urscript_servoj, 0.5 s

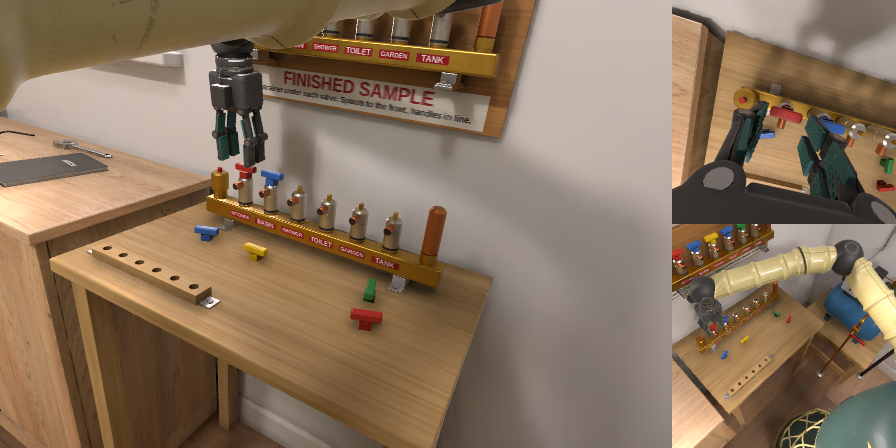R joints 103 2 80 85 98 78 -114, 716 275 927, 11 5 -99, 27 -96 -1, 51. Torso joints 560. Camera 283 -379 1131, 68 61 -40, 70 -71 9
servoj([1.7960, 0.0278, 1.3922, 1.4768, 1.7062, 1.3630, -1.9850])
rq_move(139)
set_torso([0.560])

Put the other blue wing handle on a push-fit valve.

servoj([1.7371, 0.0559, 1.3660, 1.6574, 1.6206, 1.2983, -2.1645])
